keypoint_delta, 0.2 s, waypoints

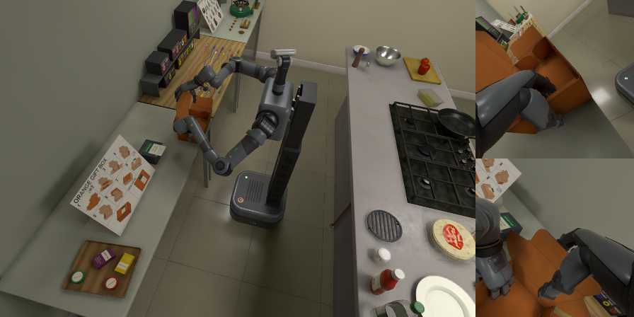R -236 1038 1258, -14 99 -1, -99 -14 -6, 84, tips 17 -3 123, 28 97 125, 6 97 125, -17 97 121. L -213 1272 1168, -1 100 -2, -19 -2 -98, 41, tips 17 -23 124, 26 -79 124, 6 -82 125, -15 -74 120. Base. Camera 2161, 6 78 62, 100 -7 0

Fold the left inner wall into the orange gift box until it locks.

R497485501495500499504501500t500500500i500500500m500501500r500500500 L501504506498495487496503478t500497500i500500500m500500500r500500501 B500500500
